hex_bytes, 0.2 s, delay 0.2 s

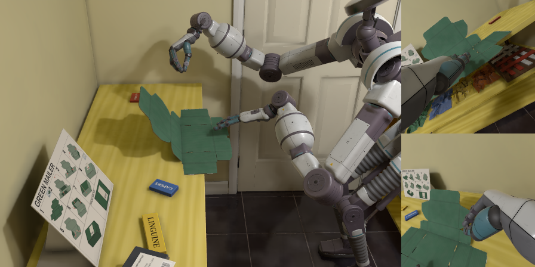R -93 854 1964, 12 78 -61, -99 5 -14, 0, tips 21 51 152, 30 65 154, 6 64 154. L 179 1107 1767, -24 97 1, 97 24 -3, 36, tips 73 -128 92, 37 -177 119, 6 -190 126. Base. Camera 1902, -1 52 85, 100 1 0

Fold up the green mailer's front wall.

800800800800800800FFF800800800800800800800800800800800800800800800B478008008008008008008008008007A67FF801
